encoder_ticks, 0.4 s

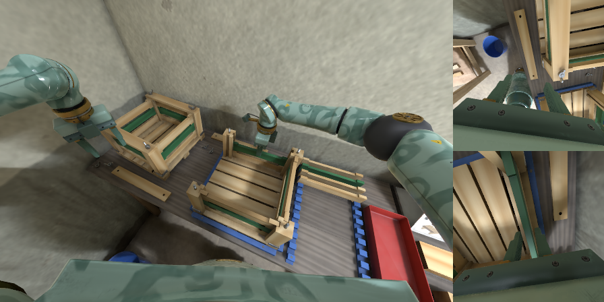R joints 84 19 -99 68 -121 89 -45, 544 -117 934, -1 0 -100, 94 -35 -1, 26. L joints 93 74 -87 111 127 -112 -65, 409 382 1081, 0 0 -100, 66 -75 0, 66. Torso joints 401. Base. Camera 122 5 1433, 64 3 -77, 5 -100 0
3002,2259,919,2820,675,3063,1532,26,3106,2888,1061,3315,3492,770,1313,66,401,0,0,2048

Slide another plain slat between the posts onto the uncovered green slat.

3094,2403,916,2996,693,3128,1524,23,3106,2888,1061,3315,3492,770,1313,66,401,0,0,2048
